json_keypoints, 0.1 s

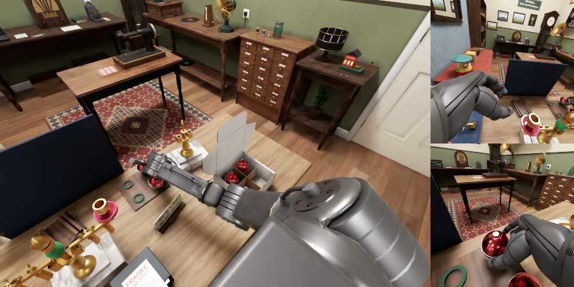R 674 -189 55, 45 38 -81, 64 -76 0, 35, tips 13 6 104, 13 70 106, 5 37 56, -8 34 50, -18 33 45. L 460 344 340, 19 -72 -67, -97 -26 0, 26, tips 12 -20 105, 20 -58 105, 5 -59 105, -9 -34 55, -18 -33 50. Base. Head -43 45. Camera 112 -54 692, 51 -49 -71, -69 -73 0
{"right": {"points": [619.7, -235.3, 151.6, 655.8, -168.3, 54.8, 691.4, -210.5, 54.6], "thumb": [12.7, 5.6, 104.5], "index": [12.7, 70.2, 105.6], "middle": [5.4, 36.8, 56.0], "ring": [-7.9, 34.0, 50.0], "little": [-17.6, 33.2, 44.9]}, "left": {"points": [437.0, 430.0, 420.7, 438.1, 337.9, 340.5, 482.5, 349.9, 340.4], "thumb": [12.2, -19.9, 104.9], "index": [19.8, -58.3, 105.0], "middle": [5.0, -58.6, 105.2], "ring": [-8.7, -34.2, 55.0], "little": [-17.7, -32.8, 49.8]}, "base": [0.0, 0.0, 0.000], "head": [-0.757, 0.786]}

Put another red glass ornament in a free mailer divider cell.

{"right": {"points": [606.8, -223.0, 200.7, 645.4, -165.7, 100.6, 671.6, -196.3, 101.3], "thumb": [13.5, 18.3, 103.7], "index": [13.6, 58.2, 104.5], "middle": [5.4, 36.8, 54.7], "ring": [-7.9, 34.0, 48.9], "little": [-17.6, 34.2, 42.9]}, "left": {"points": [436.7, 429.8, 420.8, 437.9, 337.7, 340.5, 482.2, 349.7, 340.5], "thumb": [12.1, -20.0, 104.9], "ring": [-8.8, -34.2, 54.3], "little": [-18.1, -32.9, 49.0]}}
